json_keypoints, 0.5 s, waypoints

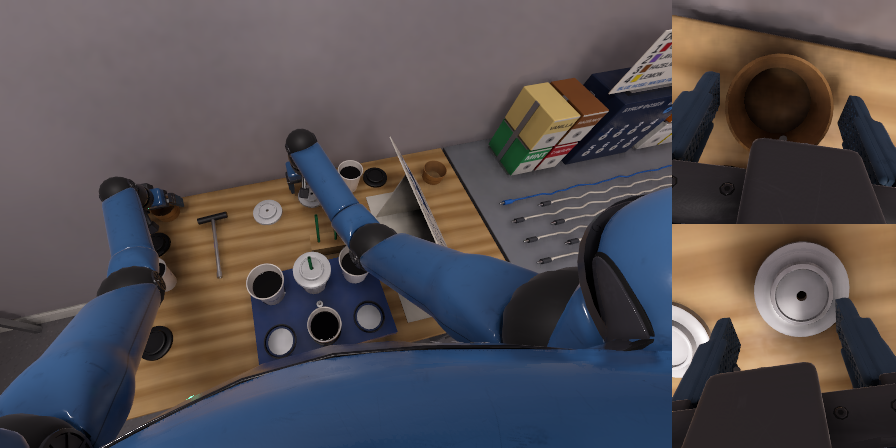R 664 -63 75, 20 0 -98, 0 -100 0, 76. L 722 387 44, 44 0 -90, 0 -100 0, 94. Base. Head -14 60. Camera 95 -17 814, 48 -12 -87, -25 -97 0
{"right": {"points": [640.6, -62.8, 192.9, 664.3, -14.6, 75.3, 664.4, -110.8, 75.2]}, "left": {"points": [669.3, 386.5, 151.8, 721.9, 329.9, 43.7, 721.8, 443.9, 44.1]}, "base": [0.0, 0.0, 0.000], "head": [-0.248, 1.050]}

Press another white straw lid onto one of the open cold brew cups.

{"right": {"points": [647.7, -79.6, 185.8, 671.5, -31.7, 68.1, 671.5, -127.9, 68.2]}, "left": {"points": [669.6, 388.2, 147.2, 721.8, 340.8, 39.2, 722.3, 435.7, 39.5]}, "base": [0.1, 0.2, 0.000]}
